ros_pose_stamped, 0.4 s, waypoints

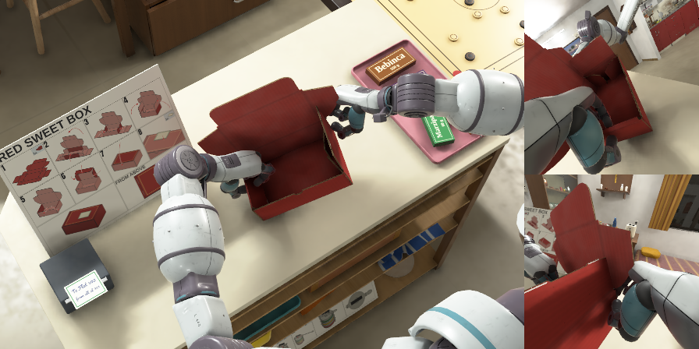R 714 -40 126, 2 42 -91, 100 7 6, 0, tips 23 54 125, 23 87 154, 9 56 78. L 729 169 42, -2 -28 -96, 9 96 -28, 6, tips 24 -36 134, 28 -69 130, 9 -57 77. Base. Camera -32 662 1627, 42 -29 -86, -55 -84 1
right_pose: {position: {x: 0.7136, y: -0.0398, z: 0.1256}, orientation: {x: -0.661, y: -0.719, z: -0.165, w: 0.136}}
right_gripper: {position: 0.0000}
right_thumb: {thumb_x: 0.0226, thumb_y: 0.0544, thumb_z: 0.1246}
right_index: {index_x: 0.0234, index_y: 0.0872, index_z: 0.1539}
right_middle: {middle_x: 0.0088, middle_y: 0.0563, middle_z: 0.0784}
left_pose: {position: {x: 0.7291, y: 0.1688, z: 0.0417}, orientation: {x: -0.046, y: -0.989, z: 0.139, w: 0.002}}
left_gripper: {position: 0.0064}
left_thumb: {thumb_x: 0.0244, thumb_y: -0.0360, thumb_z: 0.1339}
left_index: {index_x: 0.0284, index_y: -0.0691, index_z: 0.1299}
left_middle: {middle_x: 0.0089, middle_y: -0.0565, middle_z: 0.0771}
base: {forward: 0.0000, left: 0.0000, turn_left: 0.000}

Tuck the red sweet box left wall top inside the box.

right_pose: {position: {x: 0.7211, y: -0.0448, z: 0.0980}, orientation: {x: -0.617, y: -0.744, z: -0.197, w: 0.167}}
right_gripper: {position: 0.0003}
right_thumb: {thumb_x: 0.0263, thumb_y: 0.0572, thumb_z: 0.1266}
right_index: {index_x: 0.0252, index_y: 0.0745, index_z: 0.1510}
right_middle: {middle_x: 0.0089, middle_y: 0.0563, middle_z: 0.0784}
left_pose: {position: {x: 0.7200, y: 0.1601, z: 0.0407}, orientation: {x: -0.036, y: -0.995, z: 0.092, w: 0.004}}
left_gripper: {position: 0.0000}
left_thumb: {thumb_x: 0.0263, thumb_y: -0.0536, thumb_z: 0.1254}
left_index: {index_x: 0.0290, index_y: -0.0651, index_z: 0.1282}
left_middle: {middle_x: 0.0088, middle_y: -0.0561, middle_z: 0.0786}
base: {forward: -0.0001, left: 0.0001, turn_left: 0.000}
